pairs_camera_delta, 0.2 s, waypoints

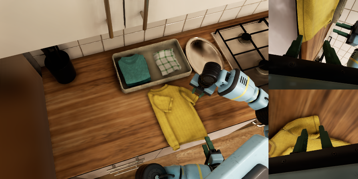R 321 19 1061, 0 43 90, 82 51 -24, 29. L 339 253 981, -6 -64 77, -3 -77 -64, 51. Base. Camera 1944, 1 -42 -91

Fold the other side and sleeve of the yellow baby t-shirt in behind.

R: position x=-1 y=+1 z=+1 | L: position x=+3 y=+2 z=+4 rotation rx=+0.3 ry=-0.5 rz=-0.3 grip=+3 | base forward=+0 left=+0 turn_left=+0.0
